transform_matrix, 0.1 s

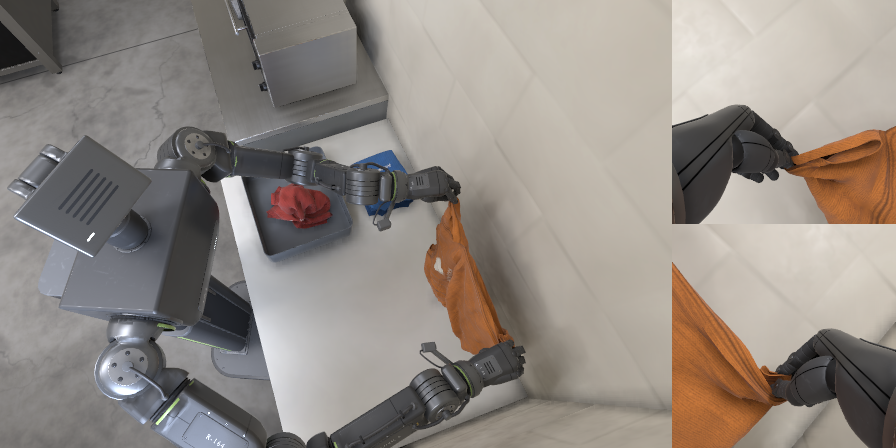R 754 -128 402, 61 31 -73, 65 32 69, 0, tips 14 33 105, 18 45 106, 3 44 107, -11 38 103, -23 40 92. L 639 162 486, 68 8 -73, -73 -8 -68, 0, tips 10 -42 103, 19 -44 106, 2 -45 107, -11 -38 102, -23 -40 92. Base. Camera 450 -215 1208, -7 39 -92, 100 6 -5
right matrix: -0.446 0.653 0.613 0.754 0.895 0.323 0.307 -0.128 0.003 0.685 -0.728 0.402; gripper: 0.000; thumb: 0.014 0.033 0.105; index: 0.018 0.045 0.106; middle: 0.003 0.044 0.107; ring: -0.011 0.038 0.103; little: -0.023 0.040 0.092
left matrix: 0.115 -0.728 0.675 0.639 -0.993 -0.080 0.082 0.162 -0.006 -0.680 -0.733 0.486; gripper: 0.000; thumb: 0.010 -0.042 0.103; index: 0.019 -0.044 0.106; middle: 0.002 -0.045 0.107; ring: -0.011 -0.038 0.102; little: -0.023 -0.040 0.092
base: 0.000 0.000 0.000

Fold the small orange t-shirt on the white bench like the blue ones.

right matrix: -0.454 0.607 0.652 0.770 0.891 0.310 0.332 -0.124 0.000 0.732 -0.681 0.438; thumb: 0.021 0.081 0.067; index: 0.015 0.013 0.087; middle: 0.005 0.026 0.095; ring: -0.011 0.039 0.102; little: -0.023 0.041 0.092
left matrix: 0.123 -0.682 0.721 0.660 -0.992 -0.084 0.090 0.171 0.000 -0.727 -0.687 0.524; thumb: 0.022 -0.085 0.067; index: 0.015 -0.014 0.088; middle: 0.005 -0.027 0.096; ring: -0.011 -0.039 0.102
